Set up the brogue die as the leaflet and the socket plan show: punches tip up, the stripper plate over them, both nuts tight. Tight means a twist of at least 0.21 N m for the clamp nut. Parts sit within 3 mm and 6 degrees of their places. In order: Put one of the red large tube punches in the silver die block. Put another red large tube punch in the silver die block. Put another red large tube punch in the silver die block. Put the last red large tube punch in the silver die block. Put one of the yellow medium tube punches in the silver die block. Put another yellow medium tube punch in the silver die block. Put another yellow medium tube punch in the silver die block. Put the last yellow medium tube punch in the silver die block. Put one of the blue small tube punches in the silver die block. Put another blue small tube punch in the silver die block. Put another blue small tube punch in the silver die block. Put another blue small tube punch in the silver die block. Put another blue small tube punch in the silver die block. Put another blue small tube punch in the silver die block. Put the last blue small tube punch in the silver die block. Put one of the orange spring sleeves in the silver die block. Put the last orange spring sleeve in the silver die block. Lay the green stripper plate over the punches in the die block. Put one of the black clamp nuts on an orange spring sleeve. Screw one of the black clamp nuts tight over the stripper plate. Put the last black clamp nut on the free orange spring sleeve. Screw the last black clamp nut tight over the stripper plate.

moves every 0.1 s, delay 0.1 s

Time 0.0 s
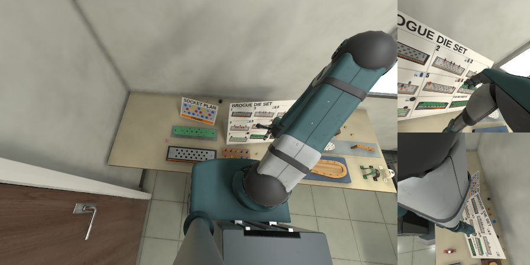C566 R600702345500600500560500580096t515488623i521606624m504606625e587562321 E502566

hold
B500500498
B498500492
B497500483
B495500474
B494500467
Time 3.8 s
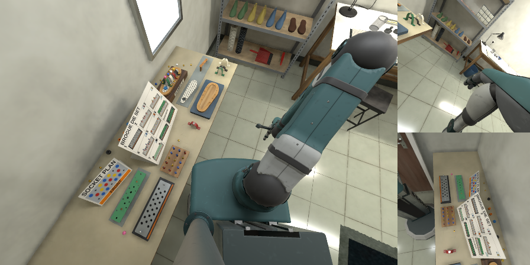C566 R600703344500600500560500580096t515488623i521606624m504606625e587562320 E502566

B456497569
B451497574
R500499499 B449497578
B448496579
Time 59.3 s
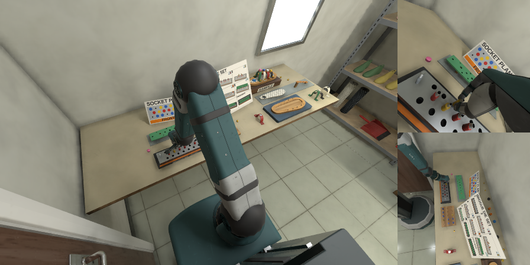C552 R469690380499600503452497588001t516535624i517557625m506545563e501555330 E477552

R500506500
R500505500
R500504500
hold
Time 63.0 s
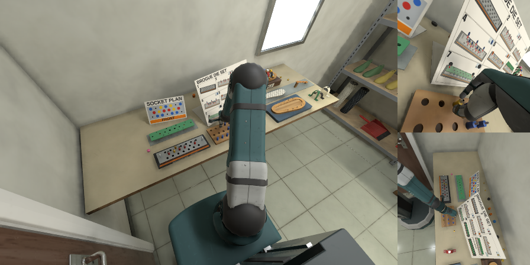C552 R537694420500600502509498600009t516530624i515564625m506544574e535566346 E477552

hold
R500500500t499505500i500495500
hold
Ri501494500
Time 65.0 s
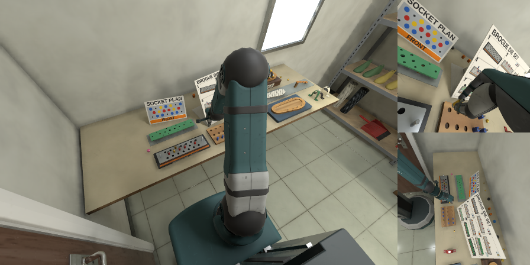C552 R515675406500600503491497600001t515536624i516558625m507545565e526549331 E477552

R452500471499489500500
R452501470499488501500
R452502470500488501500
R456509473500489501500
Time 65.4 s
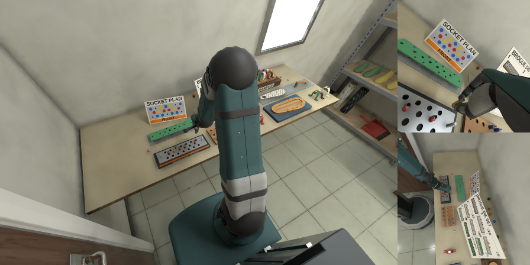C552 R496675394500600503475497597001t515536624i516558625m507544563e518546326 E477552

R465521479500491501500
R477529486499494500500
R488528493
R495520497
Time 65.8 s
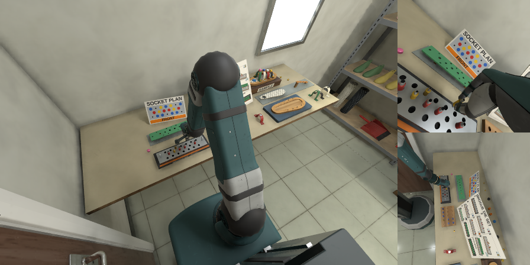C552 R485683387499600503465497594001t515536624i516558625m507544563e511549328 E477552

hold
R499502500
hold
hold
R500501500
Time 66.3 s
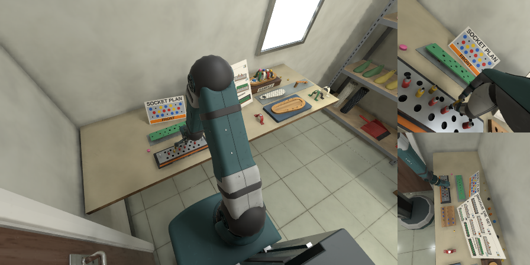C552 R484688386499600502464498593001t515536624i516558625m507544563e508553332 E477552

R500503500
R500504501
R500505501
R500505500
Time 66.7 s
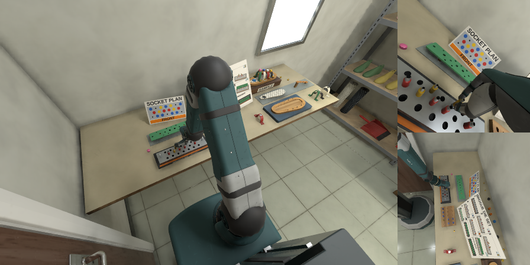C552 R483689387499600502464498593001t515536624i516558625m507544563e508554333 E477552

R500506500
R500506500
R501506500
R501506499
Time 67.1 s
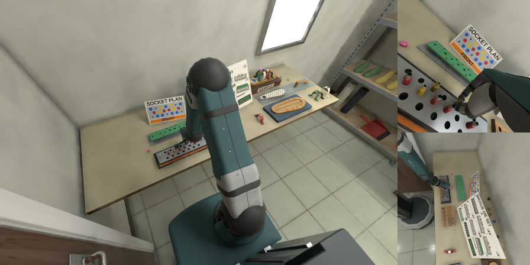C552 R483691387499600502464498593001t515536624i516558625m507544563e508556334 E477552

hold
R500502500
hold
hold
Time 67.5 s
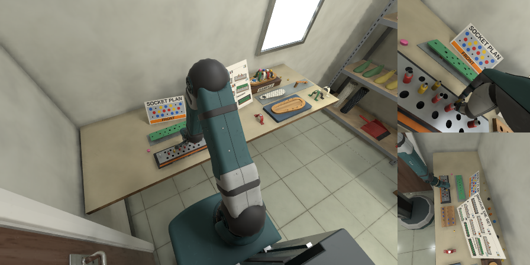C552 R484693387499600502464498593001t515536624i516558625m507544563e507557335 E477552

Rt501506498i501493498m500501499
Rt500502499i500497499m500500499
Rt500499500i500501500m500499500
Rt500498500i500503500m500499501
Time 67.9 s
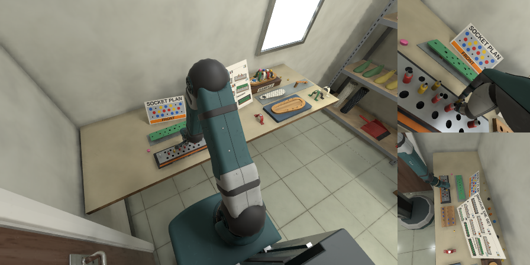C552 R484693387499600502464498593002t515535624i516558625m507545563e507557335 E477552

Rt500496500i499505500
hold
Ri499503500m500500502
Ri500502500m500499505
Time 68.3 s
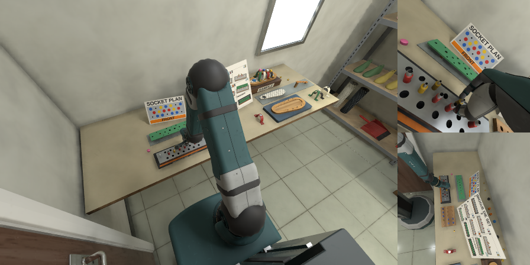C552 R484693387499600502464498593008t514531624i515562625m507544564e507557335 E477552

R500499500m500500504
R500488500m499500507
R501475500
R514469504501503500500m500500505
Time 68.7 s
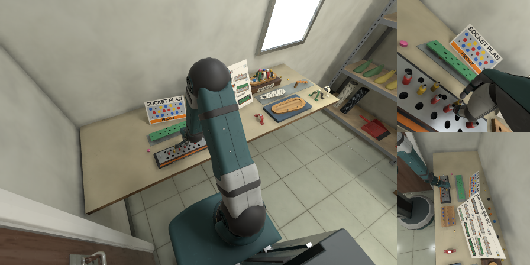C552 R484690386499600502464498593008t514530624i515564626m506543570e508556334 E477552

R530472509500508500500
R544482513500511500500
R552492516500513500500
R556499517500514500500
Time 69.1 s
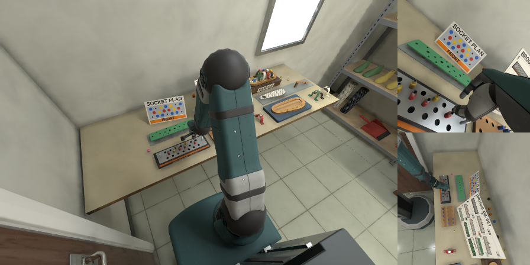C552 R496680390499600503475497597009t514530624i515564626m507543574e515548328 E477552

R558500518500514500500
R559500517500514500500
R560500517500514499500
R560501517500513499500
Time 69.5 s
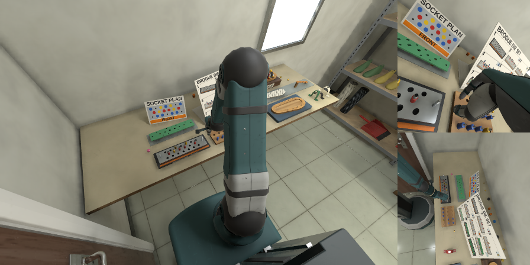C552 R519680397499600503495497600009t514530624i515564626m507543574e525548330 E477552

R560500517500513499500
R560501517500513500500
R558502516500512500500
R547514513501509499500
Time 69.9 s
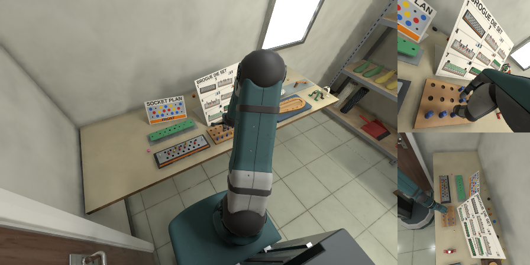C552 R542680403500600502514498599009t514530624i515564626m507543574e535550332 E477552

R533529508501506499500
R518534504
R508529502500501500500
R503518500
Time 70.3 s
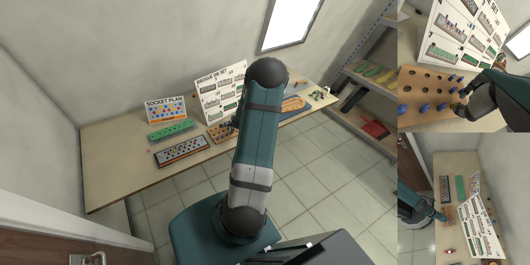C552 R553691406500600503521497598009t514530624i515564626m507543574e543558339 E477552

hold
hold
hold
R500500500500500500500t501503500i500496500
R500500500t500504500i500495500
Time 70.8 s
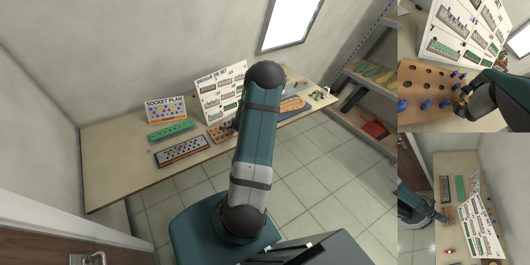C552 R554694406500600502521497598009t514530624i515564626m507543574e544561342 E477552

Ri500494500
Rt500504500i501494500
Ri501494500
Rt500501500i500497499
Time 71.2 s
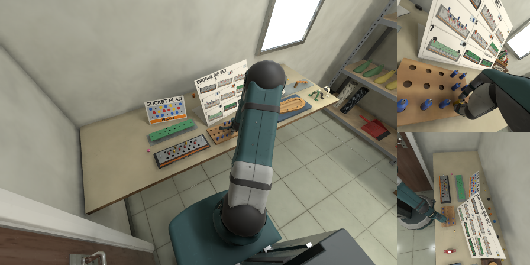C552 R554694406500600502521498598002t515534624i516559626m507543574e544561342 E477552

Rt501505498i501494497m500500499
Rt501508498i501492497m500500497
R500499500i501493498
R500489500t501508498i501493498m500500497
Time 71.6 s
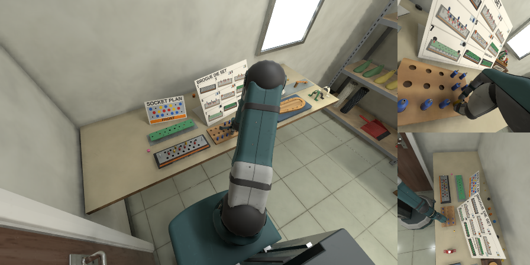C552 R554694406500600502521498598001t515534624i516557625m507544573e544561342 E477552

R500475500m500500497
R494462498500499500500m500500497
R486455495500497500500m500500497
R472464489500494500500
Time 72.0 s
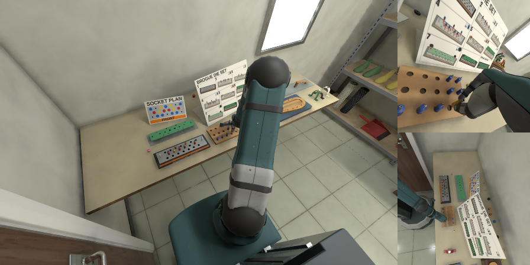C552 R553685406500600503521497598001t515535624i516557626m507544569e542555336 E477552

R458480484500491500500m500500497
R448494482499489500500
R445499481499488500500m500500497
R444500481500488501500
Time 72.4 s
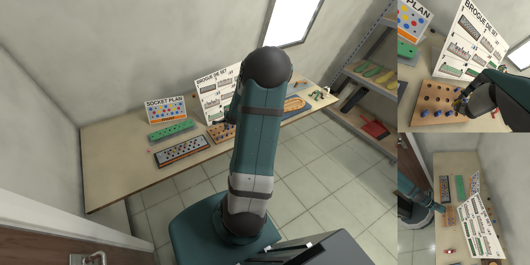C552 R538675401501600503510497599001t515535624i516557626m507544566e535546328 E477552

R444500480500487501500
R443500480500487500500m500501498
R443501480500486500500
R443502480500486501500
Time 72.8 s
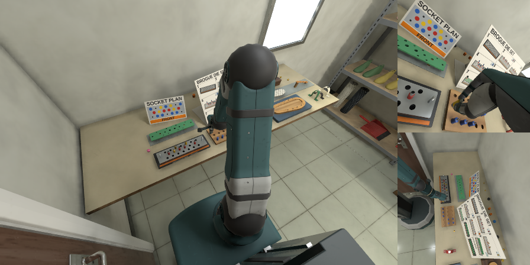C552 R516675393500600503491497600001t515535624i516557626m507544563e526544324 E477552

R443503481500486501500
R451513483499488501500
R462525487499491500500
R476530493500495501500
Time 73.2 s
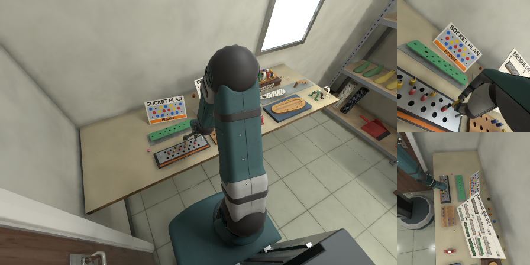C552 R496677386500600503473497596001t515535624i516557626m507545562e517545324 E477552

R488527496500498501500
R496517498
R499507499
R499501500
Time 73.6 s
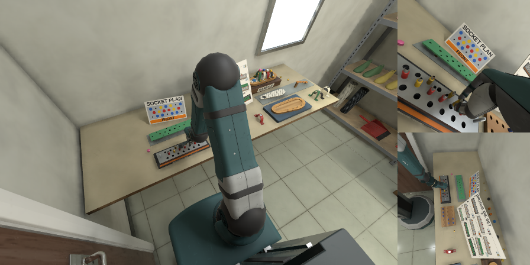C552 R490688384499600502468498595001t515535624i516557626m507545562e511552331 E477552

hold
hold
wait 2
R501502501
R502504501
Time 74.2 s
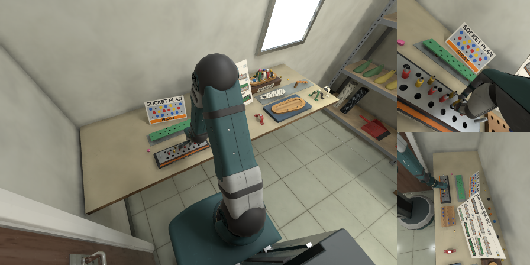C552 R489688384499600502468497595001t515535624i516557626m507545562e511552332 E477552

R501506501
R500506500
R500506500
R500506500
